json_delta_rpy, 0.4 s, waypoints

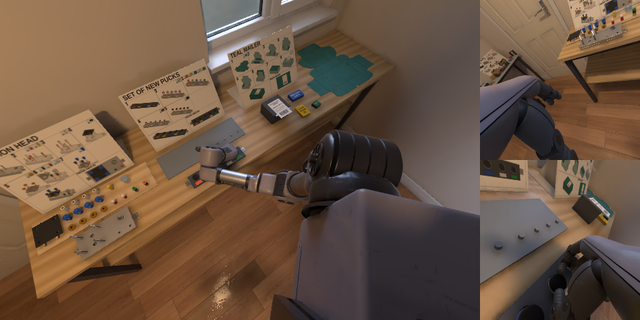R 349 -462 19, 2 1 -100, -41 -91 -2, 12, tips 13 27 108, 22 63 110, 5 45 62, -12 43 56, -28 40 50. L 321 309 187, 0 0 -100, -100 0 0, 96, tips 15 12 123, 26 -105 124, 5 -106 125, -16 -106 122, -40 -102 103. Base. Camera 176 -61 865, 11 -43 -89, -97 -25 0

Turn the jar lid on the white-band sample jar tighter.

{"right": {"position": {"x": -1.5, "y": 0.9, "z": -1.8}, "rotation": {"roll": 0.5, "pitch": 0.5, "yaw": 0.0}, "grip": 0.00, "thumb": {"thumb_x": 5.2, "thumb_y": 16.0, "thumb_z": -5.9}, "index": {"index_x": -1.0, "index_y": -16.0, "index_z": -7.9}, "middle": {"middle_x": 0.0, "middle_y": -0.8, "middle_z": 0.5}, "ring": {"ring_x": 0.1, "ring_y": 0.1, "ring_z": -0.1}, "little": {"little_x": 0.4, "little_y": -0.7, "little_z": 0.5}}, "left": {"position": {"x": -0.8, "y": 1.2, "z": 0.0}, "rotation": {"roll": 0.0, "pitch": 0.1, "yaw": 0.0}, "thumb": {"thumb_x": 0.0, "thumb_y": -0.1, "thumb_z": 0.0}}, "base": {"forward": 0.1, "left": 0.0, "turn_left": 0.0}}
